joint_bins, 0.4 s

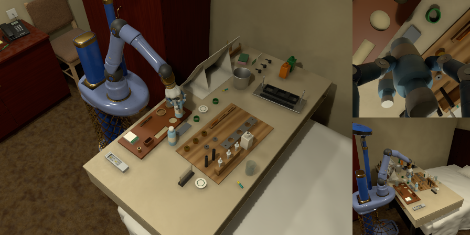R joints -32 12 -26 113 17 45 -15, 489 98 1063, 18 14 -97, 96 20 21, 42, tips 0 -30 146, 25 14 146, -25 14 146. Torso joints 578. Base. Camera 1356 -792 2332, -47 47 -74, 74 67 -5

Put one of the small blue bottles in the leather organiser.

115 131 153 160 141 89 107 49 128 128 128 128 128 128 128 128 128 128 128 128 128
